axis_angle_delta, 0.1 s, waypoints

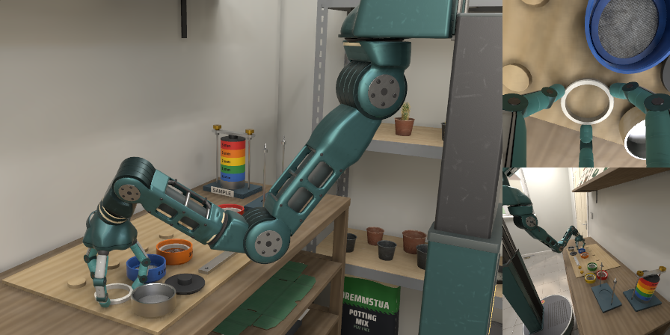R 480 279 25, 1 0 -100, -99 12 -1, 68, tips 0 -41 153, 38 22 153, -37 22 153. Base. Camera -184 979 509, 45 -86 -25, -88 -47 2

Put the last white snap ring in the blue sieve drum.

position: 0.0 -1.2 3.1; rotation: 0.18 0.78 0.60 0.7; gripper: 5.3; thumb: 0.0 0.5 -0.2; index: -0.8 -0.4 -0.2; middle: 0.8 -0.4 -0.2
base: 0.0 0.0 0.0
